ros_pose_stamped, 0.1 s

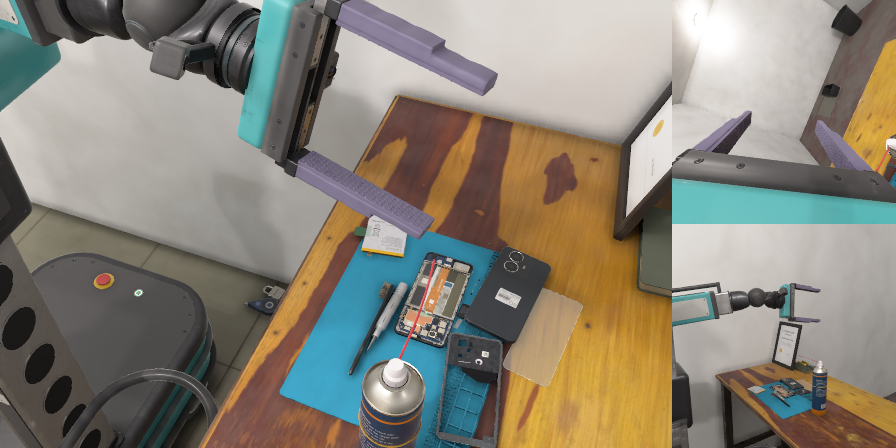R -151 -783 479, -19 -97 -14, -23 18 -96, 119. Camera -538 -852 815, 63 25 -73, 37 -93 0
pose: {position: {x: -0.1514, y: -0.7835, z: 0.4790}, orientation: {x: 0.025, y: -0.755, z: 0.638, w: 0.149}}
gripper: {position: 0.1190}

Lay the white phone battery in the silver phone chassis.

pose: {position: {x: -0.1012, y: -0.7910, z: 0.4513}, orientation: {x: 0.108, y: -0.763, z: 0.617, w: 0.159}}
gripper: {position: 0.1160}
